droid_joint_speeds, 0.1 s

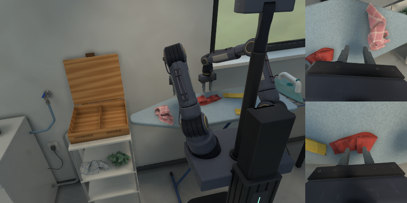R joints -18 46 5 78 -26 68 30, 529 -64 986, -1 -4 -100, -7 100 -4, 36. L joints -22 25 -12 96 -16 64 3, 461 164 1036, 0 0 -100, 28 96 0, 40. Torso joints 540. Base. Camera -711 504 1745, 84 -12 -53, -19 -98 -7

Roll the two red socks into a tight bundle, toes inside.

[-0.25, 0.35, -0.15, -0.34, 0.09, 0.08, 0.70, 0.67, 0.14, -0.18, 0.00, 0.11, -0.01, 0.01, -0.30, 0.64, 0.000, 0.000, 0.000, 0.00]
